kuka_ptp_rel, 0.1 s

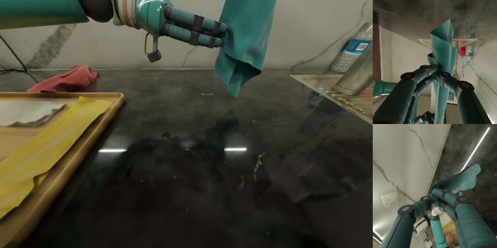R joints 100 77 -57 120 87 -70 -137, 482 -135 1222, 62 34 -71, -61 -35 -71, 0, tips 0 -4 146, 12 3 146, -12 6 148. L joints 64 39 -53 79 -41 54 12, 482 -57 1020, -15 -96 -23, 99 -16 1, 0, tips 0 7 146, 12 -2 147, -12 -2 147. Torso joints 488. Base. Head 0 42. Camera 192 0 1052, 74 0 -67, 0 -100 0

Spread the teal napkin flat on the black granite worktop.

R: PTP_REL {A1 0.44, A2 -0.13, A3 -0.18, A4 0.19, A5 -0.64, A6 -0.83, A7 1.64}
R: GRIP(0.2)
L: PTP_REL {A1 0.96, A2 1.47, A3 -0.79, A4 1.61, A5 -0.86, A6 -0.84, A7 2.00}
